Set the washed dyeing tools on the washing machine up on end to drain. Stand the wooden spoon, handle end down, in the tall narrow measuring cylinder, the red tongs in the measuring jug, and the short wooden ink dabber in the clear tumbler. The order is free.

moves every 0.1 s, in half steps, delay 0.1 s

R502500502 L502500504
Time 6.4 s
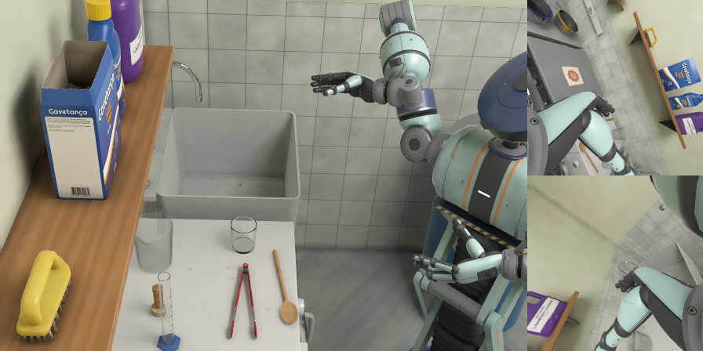C536 R544721642402509481483525595096t515488623i521606624m504606625r487607622e602702707 L599745528442500582575459553096t515512623i521394624m504394625r487393622e707791492

L502498502
Ri501500500r500489501
Ri502500500m501500500r500458494
Ri502500500m502500500r502437467
Rm502500500r503450448
R504498504
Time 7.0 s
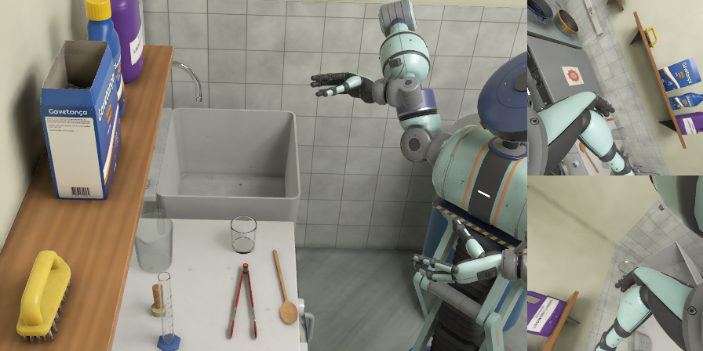C536 R544722642402509481483525595096t515488623i523605624m505606625r488550602e602702707 L599745528442500582575459553096t515512623i521394624m504394625r487393622e707791492

Rr501496479
Rr500499493
Ri501498501r500500495
Rt500504501i500493501m500496500
R502502502t500507501i500490501m500493500r500501498
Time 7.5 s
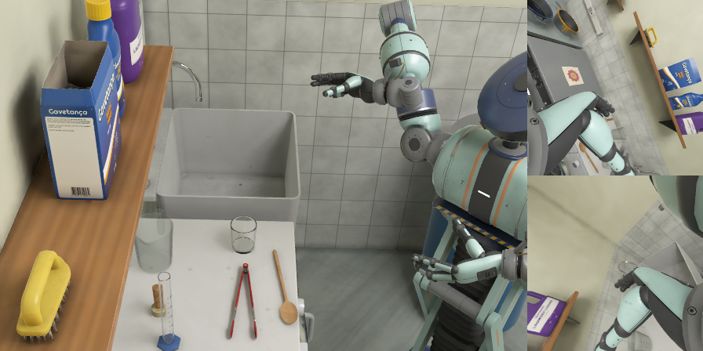C536 R544722642402509481483525595096t515488623i523605624m506606625r490539568e602702707 L599745528442500582575459553096t515512623i521394624m504394625r487393622e707791492

Rt500509501i500489500m500490500
R502500502t500510501i500496500m500489500
Rt500505500i500496500m500495500
Rt500504500i500497500m500495500
Rt500504500m500496500
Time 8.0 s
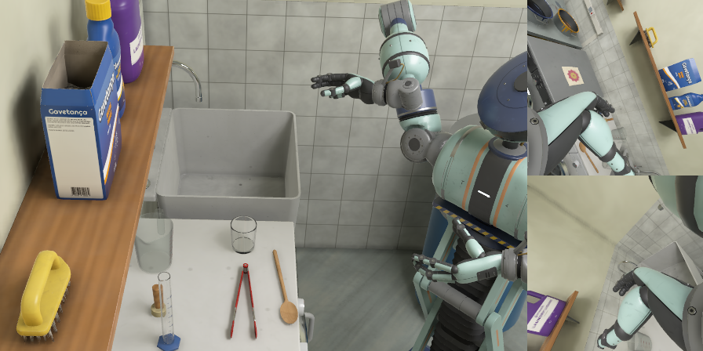C536 R543722641402509481483525595079t515500625i523593626m506593625r490540566e602702706 L599745528442500582575459553096t515512623i521394624m504394625r487393622e707791492

Rt500505500m500497500
Rt500515500i500494500m500493499r500500498
R505496506t499500500i500499500m500499500r500500501
Rt500497500i500501500m500501500r500500501
Rr500500501
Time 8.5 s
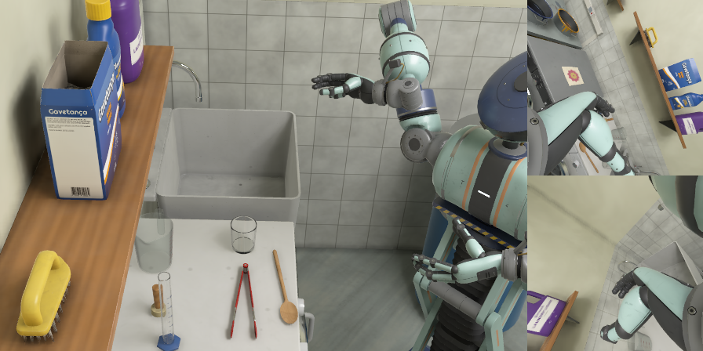C536 R544722642402509481483525595062t515510625i523587625m506587625r490540565e602702707 L599745528442500582575459553096t515512623i521394624m504394625r487393622e707791492

hold
hold
hold
R502498504
R499498508500500498500
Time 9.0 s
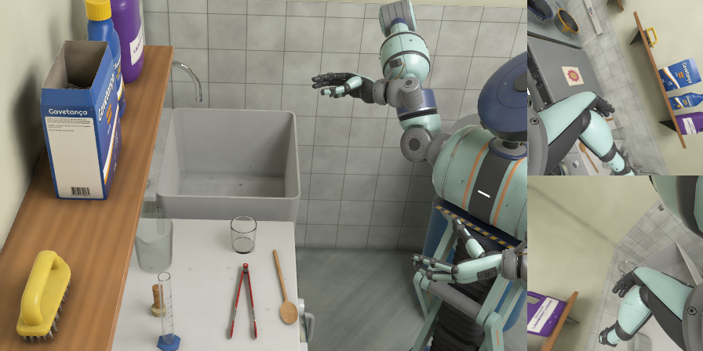C536 R544722642402509481483525595071t515504625i523590625m506590625r490540566e602702707 L599745528442500582575459553096t515512623i521394624m504394625r487393622e707791492

R495500512498502496500
R488502517497502494500
R480506522497502492500
R475510528497502490500
R471514532495504486500e472508498
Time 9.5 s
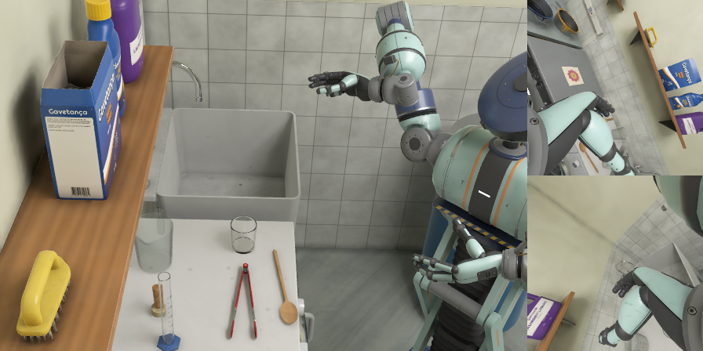C536 R541723644403513481485527595071t515504625i523590625m506590625r490540566e600705710 L599745528442499582575459553096t515512623i521394624m504394625r487393622e707791492

R465516535495504484500e470512499
R460522539496504482500e464518503
R456530542496502480500e459524506
R452536544494500475500
R448544544494500473500
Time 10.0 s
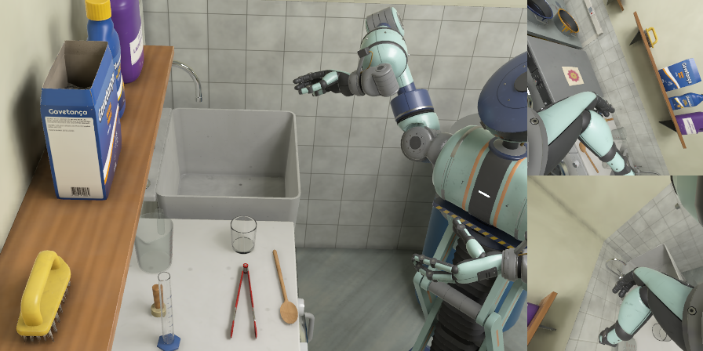C536 R531729653405527483492532594071t515504625i523590625m506590625r490540566e595714717 L599745528442499582575459553096t515512623i521394624m504394625r487393622e707791492

R444556543494498471500
R442566541496496472500
R443574537497494470500e444550503
R443584531497492468500e438554499
R444596523499488466500e434560494
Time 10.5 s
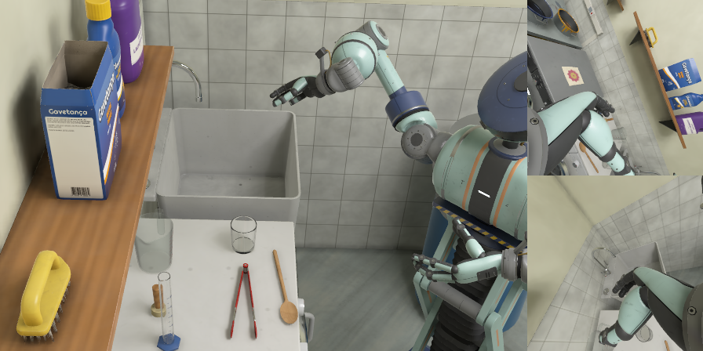C536 R516746662416550478498537593071t515504625i523590625m506590625r490540566e586729725 L599745528442500582575459553096t515512623i521394624m504394625r487393622e707791492

R447606513501484466500e431564488
R450616502501480464500e425572481
R455622490501476464500e418582473
R460626476505474466500e413590464
R467628463507470466500e410594454
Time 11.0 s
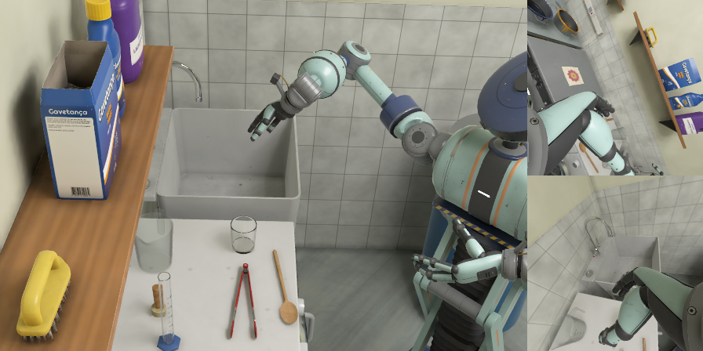C536 R501779661445576465494539592071t515504625i523590625m506590625r490540566e572750725 L599745528442500582575459553096t515512623i521394624m504394625r487393622e707791492

R474632450507466466500e409602444
R481628438509462469500e413602436
R490626429510458473500e418598427
R498622426512456475500e425592419 L504498502e484506501
R505614420514454477500e429586412
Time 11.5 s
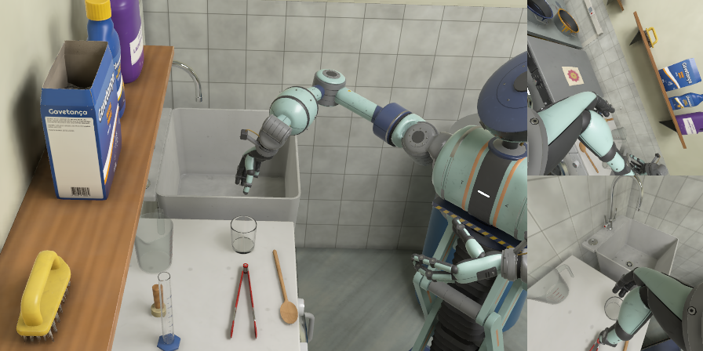C536 R497814645482590460474535590071t515504625i523590625m506590625r490540566e556769713 L599745528442500582575459553096t515512623i521394624m504394625r487393622e707791492

R509604414516452479500e434572404
R515598417518452481500e441560398
R519588419519450484500e449546399
R521580424519450488500e455538398
R520568427521452490500e459526394
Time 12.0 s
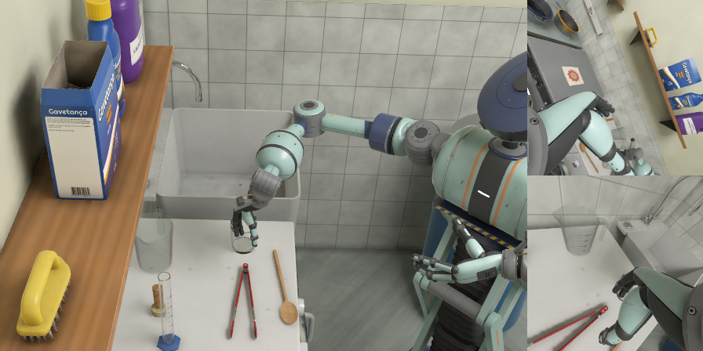C536 R501839625512595473445529578071t515504625i523590625m506590625r490540566e545780697 L599745528442500582575459553096t515512623i521394624m504394625r487393622e707791492

R520560433523452492500e465522395
R515550439522452496500e471516397
R513542447524454498500e477510400
R510534453524458500500e481504400
R506526456524460500500e486502404
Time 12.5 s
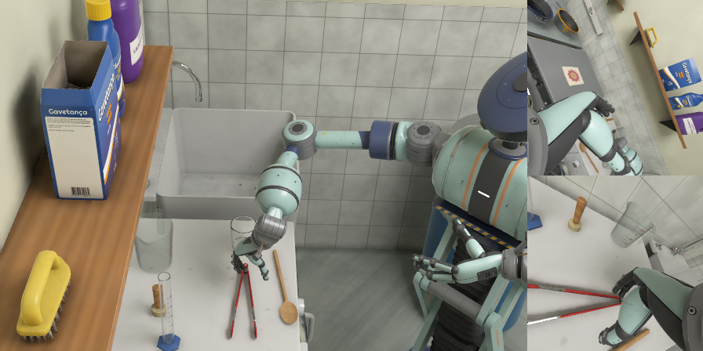C536 R505856607524597506415518549071t515504625i523590625m506590625r490540566e537783671 L599745528442500582575459553096t515512623i521394624m504394625r487393622e707791492

R503518462524462502500e490498409
R499512468522464504500e494498413
R496506472522468506500e497494419
R494502475520470506500e500496428
R494498479518474506500e502498434
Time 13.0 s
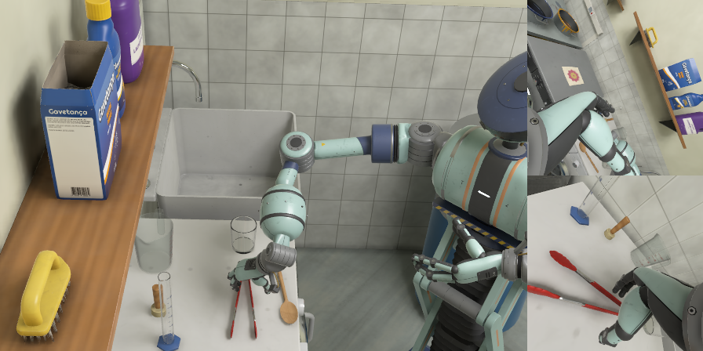C536 R504860599514593533403507521071t515504625i523590625m506590625r490540566e536780656 L599745528442500582575459553096t515512623i521394624m504394625r487393622e707791492

R493496483518478506500e503496438
R493496487516482505500e505498444
R493492487512486505500e505498448
R495494492510488503500e506500458
R496496496506492503500e505504464
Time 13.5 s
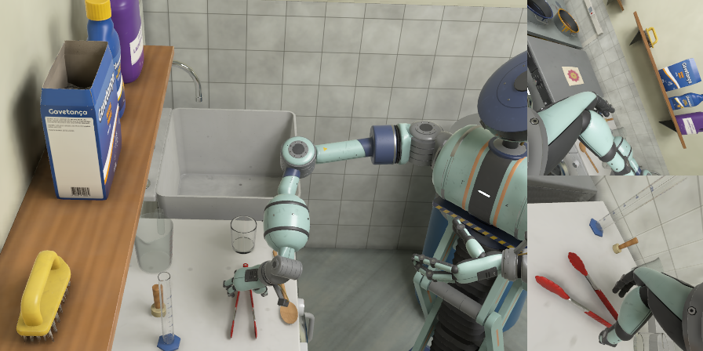C536 R502859595504588547400501505071t515504625i523590625m506590625r490540566e536777648 L599745528442500582575459553096t515512623i521394624m504394625r487393622e707791492

R498494498504496502500
hold
hold
hold
R502506502500498500500
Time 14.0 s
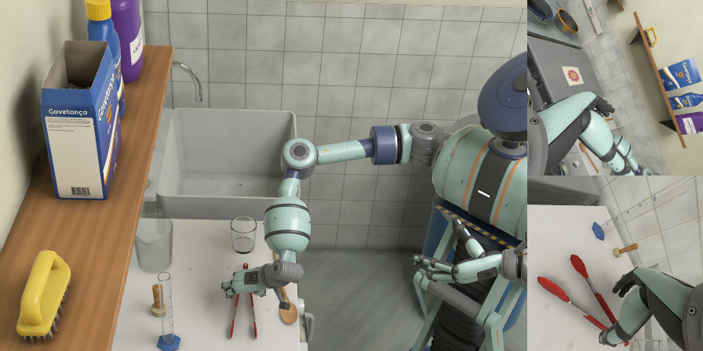C536 R501858594500587550400500501071t515504625i523590625m506590625r490540566e536777646 L599745528442500582575459553096t515512623i521394624m504394625r487393622e707791492

R502516500
R502528496500498500500
R501534494500498500500
R501532494500496500500
R500526498
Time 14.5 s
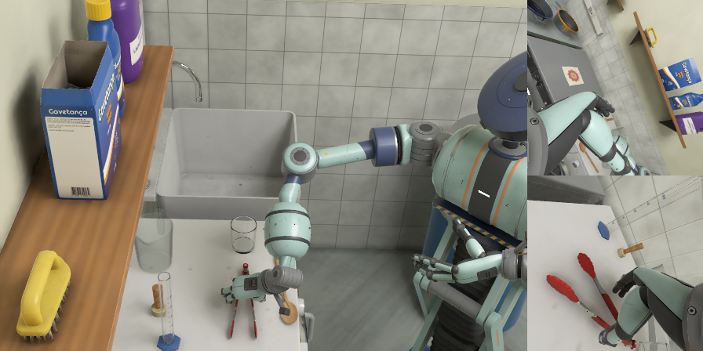C536 R500865592500586550400500499071t515504625i523590625m506590625r490540566e537780643 L599745528442500582575459553096t515512623i521394624m504394625r487393622e707791492

R500516500
R502510500498498500500
hold
R504500502
R502498502
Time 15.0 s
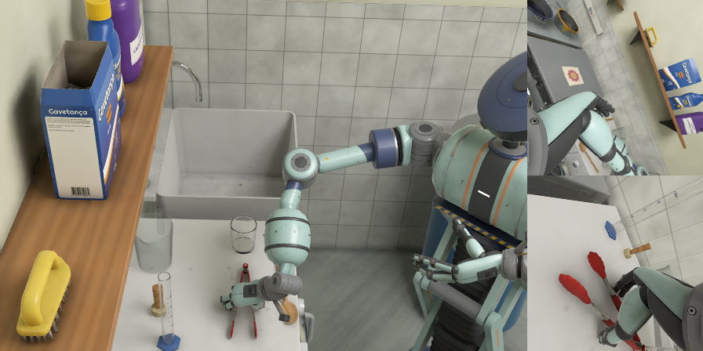C536 R500869592499587550400500498071t515504625i523590625m506590625r490540566e537782642 L599745528442500582575459553096t515512623i521394624m504394625r487393622e707791492

hold
Rt500501500i500499500m500498500
Rt500504500i500495500m500495500
hold
Rt500504500i500495500m500495500
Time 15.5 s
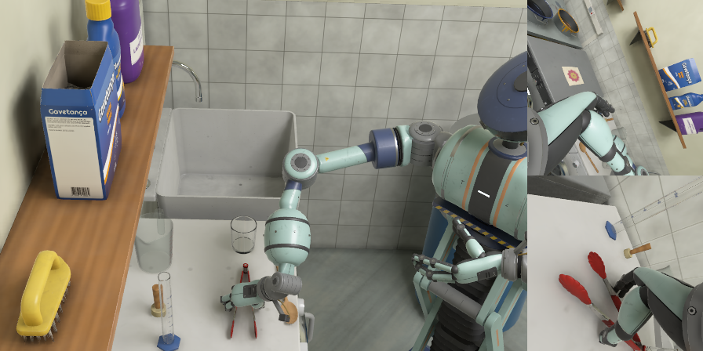C536 R500869592499587550400500498068t515505625i523588625m506588625r490540566e537782642 L599745528442500582575459553096t515512623i521394624m504394625r487393622e707791492

Rt500504500i500495500m500495500
Ri500495500m500495500
Rt500504500i500495500m500495500
Rt500504500i500495500m500495500
Rt500504500i500495500m500495500
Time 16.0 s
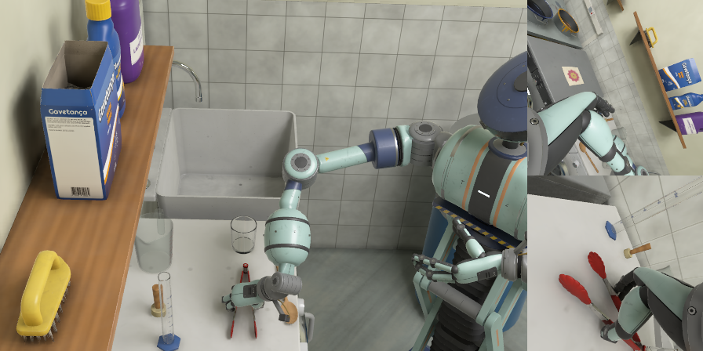C536 R500869592499587550400500498054t515511625i523580625m506580625r490540566e537782642 L599745528442500582575459553096t515512623i521394624m504394625r487393622e707791492

Rt500504500i501500500m500495500
Rt500499500i500501500m500495500
Rt500504500i500497500m500499500
Rt500514498i499492499m500495498r500500498
Rt501524496i499488498m500491497r500500497
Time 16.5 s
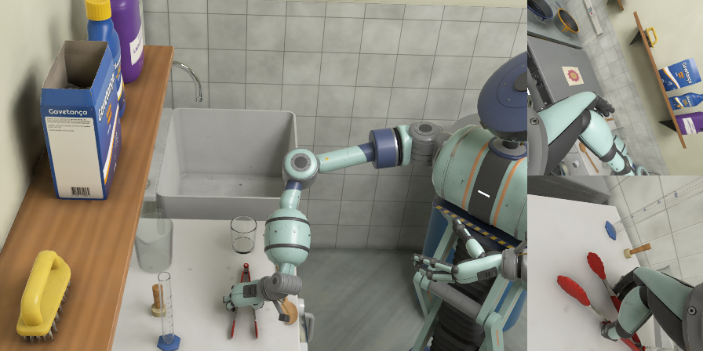C536 R500869592499587550400500498049t515513625i524578626m506575626r490540566e537782642 L599745528442500582575459553096t515512623i521394624m504394625r487393622e707791492

Rt502525494i499488497m500489496r500500497
Rt501520495i499487498m500488497r500500497
Ri499487498m500487497r500500497
Rt500509498i499488498m500489498r500500497
Rt500509498i499490498m500490498r500500497
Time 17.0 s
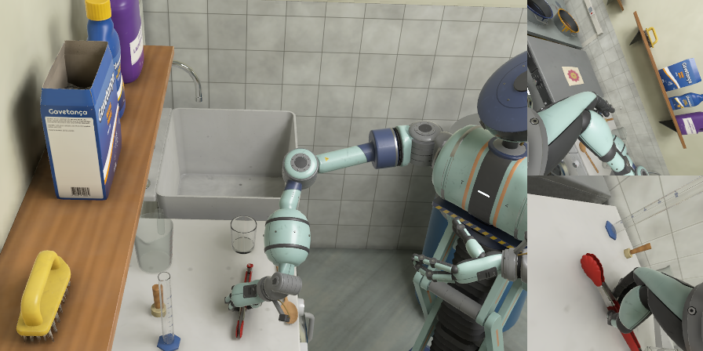C536 R500869592499587550400500498012t516536621i523563624m506562622r490540562e537782642 L599745528442500582575459553096t515512623i521394624m504394625r487393622e707791492

Rt500507499m500494500r500501497
Rt499505499i500496499m500496500r500501497
Rt500508498i500495499m499495499
Rt500509498i500494499r500501498
R502496500
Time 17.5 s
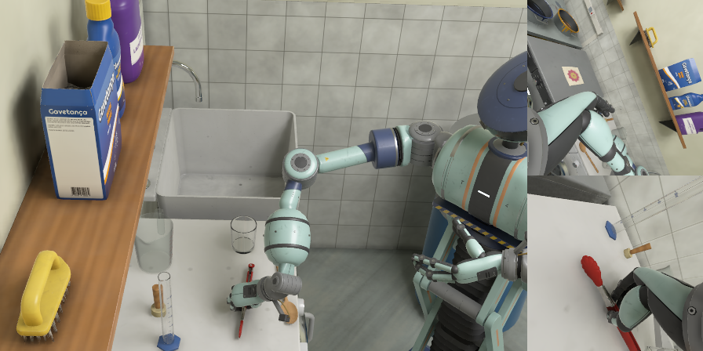C536 R500869592499587550400500498007t516536622i523558624m506557623r490542557e537782642 L599745528442500582575459553096t515512623i521394624m504394625r487393622e707791492

Rt499511497m500494498r500501499
Ri499493498r500501500
Rm500493498
Rt500512496
hold
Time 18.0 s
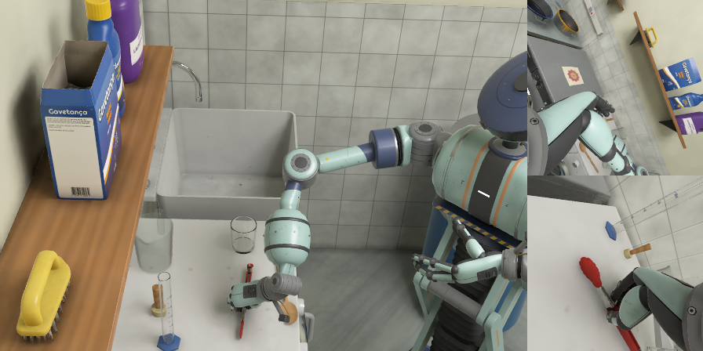C536 R500869591499587550400500498006t515535623i523557624m506556624r490543556e537782642 L599745528442500582575459553096t515512623i521394624m504394625r487393622e707791492

hold
hold
hold
Rt500514496i499493498m500493497
hold
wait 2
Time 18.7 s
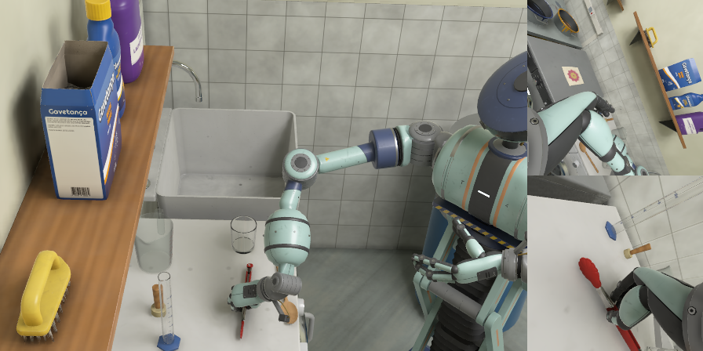C536 R500869591499587550400500498006t516535624i524556625m507556624r490543556e537782642 L599745528442500582575459553096t515512623i521394624m504394625r487393622e707791492

R502482504
R502462504500502500500
R495434506496504502500
R489416507492506503500t500515495m499491496
R479404514488508505500t500518493i498492497m499490495
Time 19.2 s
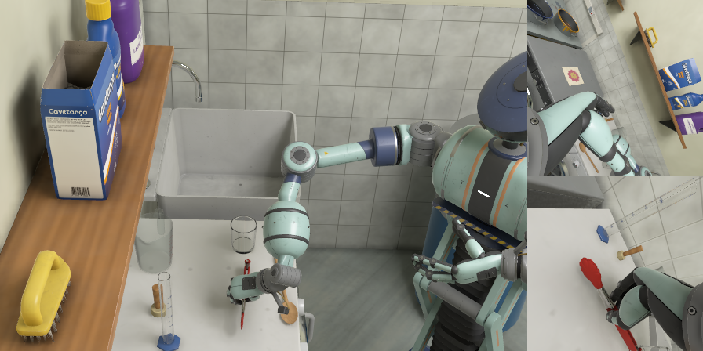C536 R498857592499588547400499500006t515535624i524556625m507556625r490543556e536776646 L599745528442500582575459553096t515512623i521394624m504394625r487393622e707791492

R468402517482512504500t501520492i498491497m499489495
R460402523475514506500t501521491i498490496m499489494
R454402526473516506500t501522491i498489496m498487494
R453404528473516508500
R451404528471516508500
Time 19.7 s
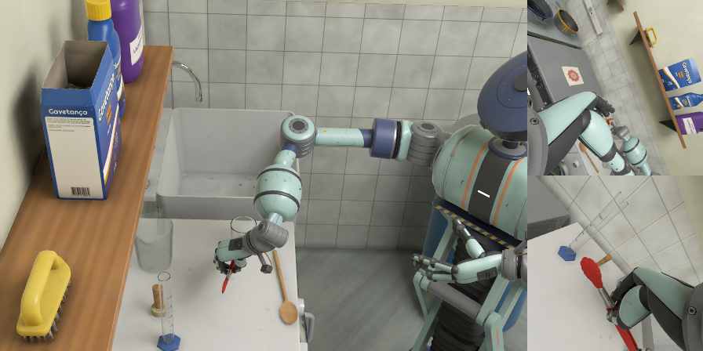C536 R488834596499596530401496512005t515535624i523556625m505555625r490543556e535767659 L599745528442500582575459553096t515512623i521394624m504394625r487393622e707791492

R449408532469514507500
R445414537467514507500
R440422545467512507500
R436428549465508507500
R433438550465506509500
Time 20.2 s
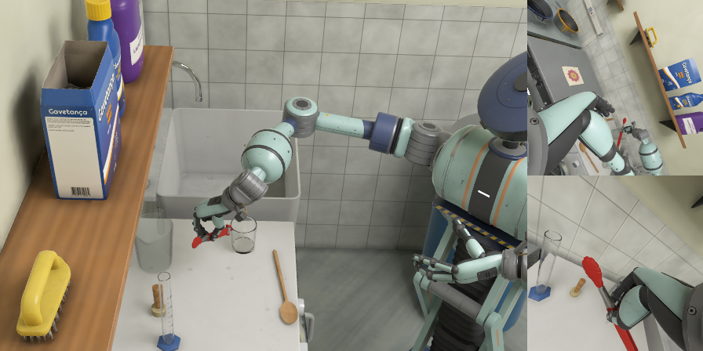C536 R473812604495600501403495525005t515535624i523556625m504555625r490543556e537762674 L599745528442499582575459553096t515512623i521394624m504394625r487393622e707791492

R433446552463504509500
R433452554463502509500
R431458556463500509500
R431464558463500509500
R430468560463500509500
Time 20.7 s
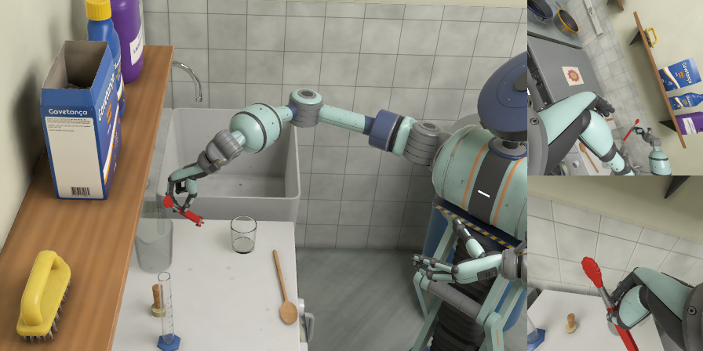C536 R453799616488594468404498528005t515535624i523556625m504555625r490543556e541763688 L599745528442500582575459553096t515512623i521394624m504394625r487393622e707791492

R430472560463498509500
R433476558465496509500t500522491
R443480551469498509500
R454484542475498508500
R469490531481498506500
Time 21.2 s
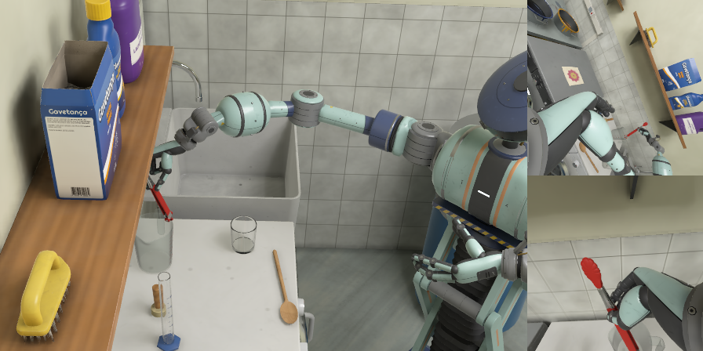C536 R435793629484579441404500527005t514535624i523556625m504555625r490543556e543766692 L599745528442500582575459553096t515512623i521394624m504394625r487393622e707791492

R482494521488498505500
R495494512492500503500
R502496504
hold
hold
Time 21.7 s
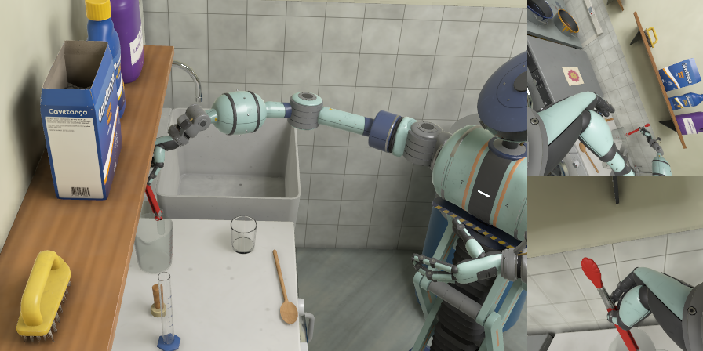C536 R430792632482573434403500526005t514535624i523556625m504555625r490543556e542767691 L599745528442500582575459553096t515512623i521394624m504394625r487393622e707791492

hold
hold
R504502496504500500500
R501510488508498501500
R500524482512498503500
R500538480514498503500
